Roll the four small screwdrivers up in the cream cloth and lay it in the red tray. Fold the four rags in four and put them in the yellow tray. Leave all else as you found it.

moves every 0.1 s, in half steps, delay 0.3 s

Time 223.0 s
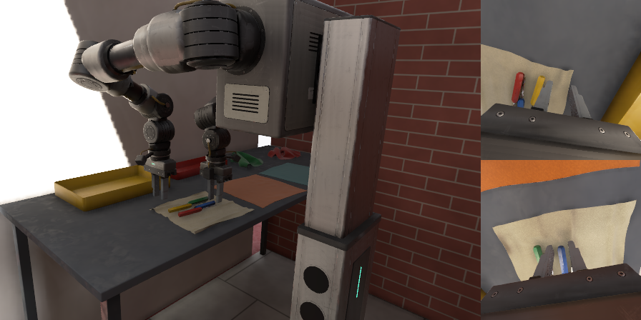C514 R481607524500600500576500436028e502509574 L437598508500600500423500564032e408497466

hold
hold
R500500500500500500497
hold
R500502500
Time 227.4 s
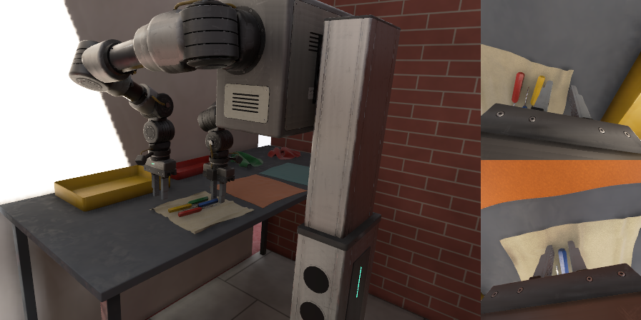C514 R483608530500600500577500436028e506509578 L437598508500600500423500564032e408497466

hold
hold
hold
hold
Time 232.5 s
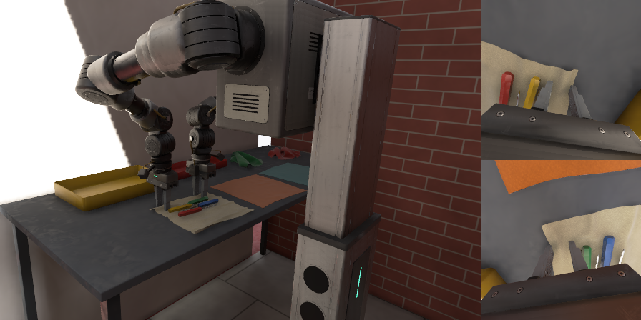C514 R465608542498600497577500436031e505506578 L438608511502600502423500564032e410505466

R495506503 L495508503
R493506505500500500493 L495508503500500500492
R493508505 L493506505
R495506506500500500494 L493506505500500500494
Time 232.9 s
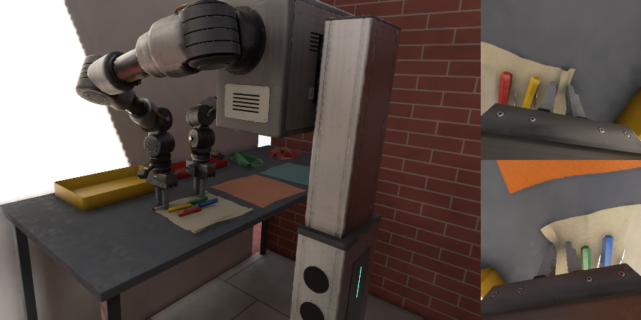C514 R465609542498600498577500436019e505506578 L438608512503600503423500564020e410506466

R493506508500500500494 L491506508500500500494
R492506506500500500495 L490506505
R493506505
hold
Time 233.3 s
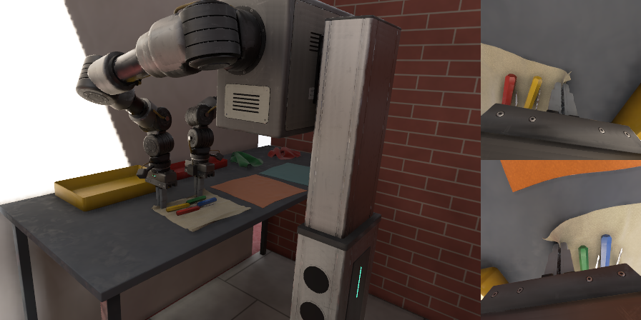C514 R464609543498600498577500436002e504506578 L437608513502600503423500564002e411505466

L497508500
hold
hold
hold
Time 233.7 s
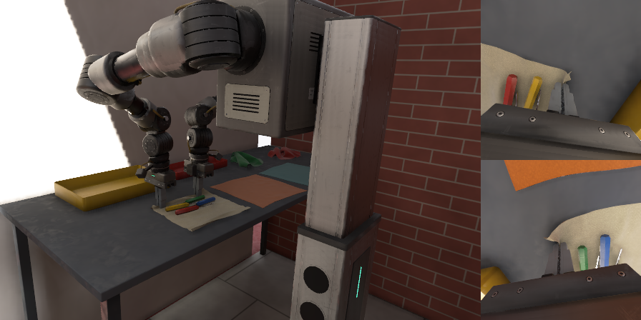C514 R463609544498600498577500436002e504506578 L436608513502600503423500564002e411505467

R499504502 L498504499
R502498501500500503500 L500498497502500501500
R503490500502500504500 L501492496505500504495
R504484498502500507500 L504486495507500504500
R507482495502500507500 L508482494507500504500
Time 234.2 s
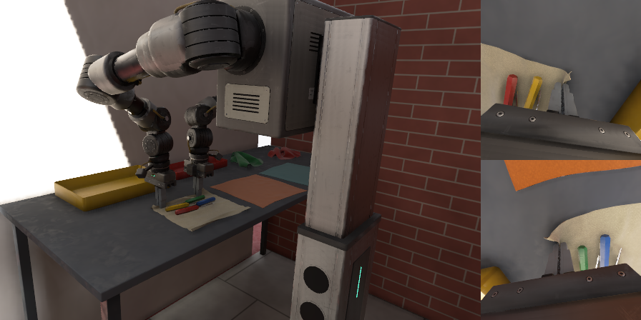C514 R463608544498600498577500436002e504506578 L436608513502600503423500564002e411505467

R508484494503500508500 L507482492507500504500
R509486492503500508500 L508484494508500507500
R509486492502500510500 L509486492509500505500
R509486492504500511500 L511488491509500505500
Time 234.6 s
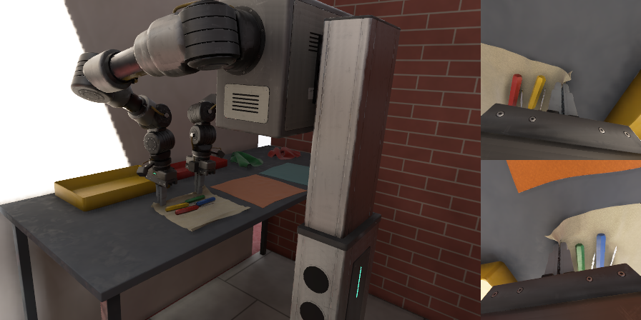C514 R464605543493600499577505436002e506505580 L437605512500600507423495564002e409504465

R509488492504500511500 L511488491509500505500
R511490491505500510500 L513490490509500508500
R511490491505498510500 L513490490509502508500
R511490491506498511500 L512492489509502508500
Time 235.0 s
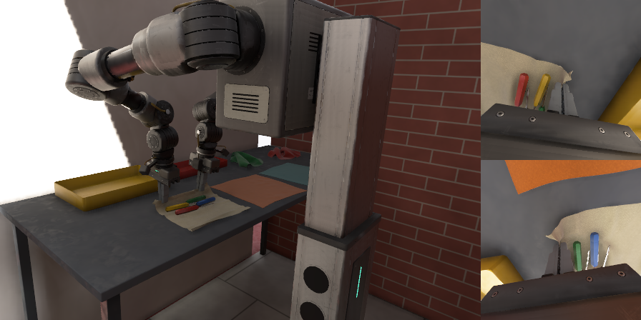C514 R466602542486599501576512436002e508503582 L439602511496599514423488563002e407502462

R512492492505500512500 L512492489510500506500
R513494490505500512500 L513494488510500506500
R515496489505500512500 L513496488511500509500
R513496488508498512500 L512498489511500509500
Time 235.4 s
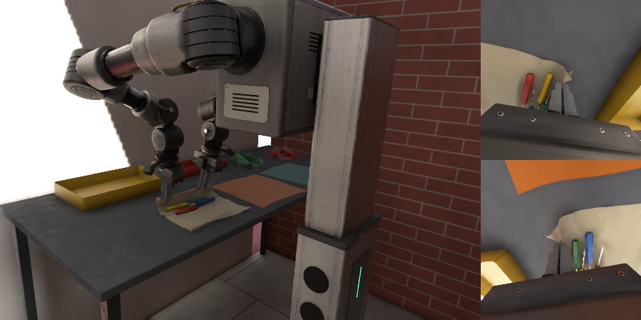C514 R468599540479598505576520438002e509503584 L441599509491598520425480563002e406502461

R512498489508498512500 L515498489511500509500
R513498488508498512500 L515498489511502509500e506500511
R515498489506500511500 L515498489511502509500
R511500491505500510500 L509498492508500507500
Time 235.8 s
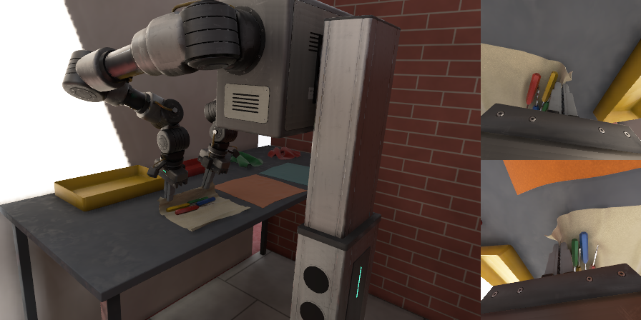C514 R471598538470595509574529439002e510504584 L444598506486595527426471561002e406503461

R507502495 L507500495505500504500
L501500498503500503500
hold
hold
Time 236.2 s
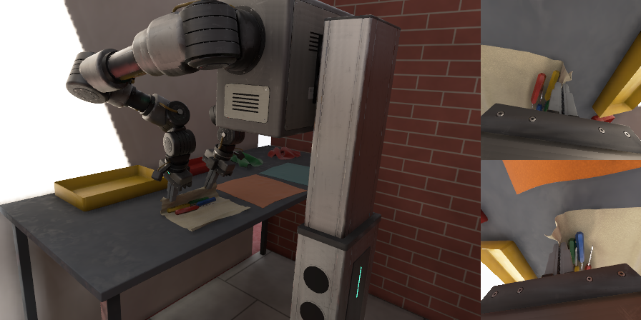C514 R473597535463592513572537441002e510506583 L447597504481592534428464559002e407504462

hold
hold
hold
hold
